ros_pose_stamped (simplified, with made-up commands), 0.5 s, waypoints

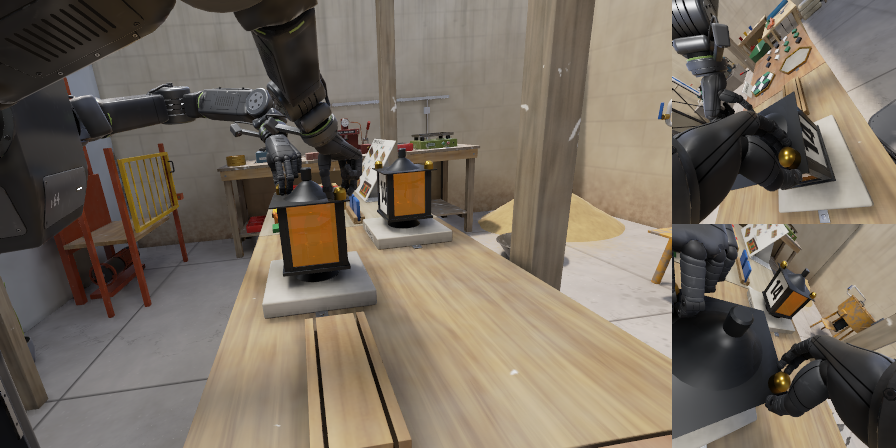R 548 -38 221, 0 0 -100, 90 43 0, 36, tips 12 15 104, 20 64 105, 5 64 105, -8 34 55, -18 33 50. L 476 107 220, -1 1 -100, -5 100 1, 31, tips 12 -17 105, 20 -61 105, 5 -61 105, -8 -34 56, -18 -33 48. Base. Camera 291 -609 339, 38 88 -28, 91 -41 -8
right_pose: {position: {x: 0.5477, y: -0.0383, z: 0.2213}, orientation: {x: 0.533, y: 0.846, z: -0.001, w: 0.000}}
right_gripper: {position: 0.0360}
right_thumb: {thumb_x: 0.0122, thumb_y: 0.0151, thumb_z: 0.1044}
right_index: {index_x: 0.0199, index_y: 0.0638, index_z: 0.1051}
right_middle: {middle_x: 0.0055, middle_y: 0.0636, middle_z: 0.1050}
right_ring: {ring_x: -0.0084, ring_y: 0.0341, ring_z: 0.0554}
right_little: {little_x: -0.0180, little_y: 0.0327, little_z: 0.0501}
left_pose: {position: {x: 0.4756, y: 0.1070, z: 0.2204}, orientation: {x: 0.023, y: -1.000, z: -0.005, w: 0.004}}
left_gripper: {position: 0.0309}
left_thumb: {thumb_x: 0.0124, thumb_y: -0.0172, thumb_z: 0.1047}
left_index: {index_x: 0.0198, index_y: -0.0607, index_z: 0.1051}
left_middle: {middle_x: 0.0051, middle_y: -0.0606, middle_z: 0.1052}
left_ring: {ring_x: -0.0085, ring_y: -0.0338, ring_z: 0.0556}
left_little: {little_x: -0.0184, little_y: -0.0332, little_z: 0.0483}
base: {forward: 0.0000, left: 0.0000, turn_left: 0.000}

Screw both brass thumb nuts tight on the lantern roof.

right_pose: {position: {x: 0.5473, y: -0.0384, z: 0.2216}, orientation: {x: 0.533, y: 0.846, z: -0.001, w: 0.001}}
right_gripper: {position: 0.0366}
right_thumb: {thumb_x: 0.0124, thumb_y: 0.0150, thumb_z: 0.1044}
right_index: {index_x: 0.0199, index_y: 0.0639, index_z: 0.1051}
right_middle: {middle_x: 0.0055, middle_y: 0.0634, middle_z: 0.1050}
right_ring: {ring_x: -0.0085, ring_y: 0.0343, ring_z: 0.0554}
right_little: {little_x: -0.0181, little_y: 0.0326, little_z: 0.0494}
left_pose: {position: {x: 0.4741, y: 0.1074, z: 0.2208}, orientation: {x: 0.521, y: -0.854, z: -0.005, w: 0.005}}
left_gripper: {position: 0.0308}
left_thumb: {thumb_x: 0.0125, thumb_y: -0.0172, thumb_z: 0.1048}
left_index: {index_x: 0.0198, index_y: -0.0613, index_z: 0.1050}
left_middle: {middle_x: 0.0051, middle_y: -0.0616, middle_z: 0.1052}
left_ring: {ring_x: -0.0085, ring_y: -0.0339, ring_z: 0.0558}
left_little: {little_x: -0.0182, little_y: -0.0332, little_z: 0.0487}
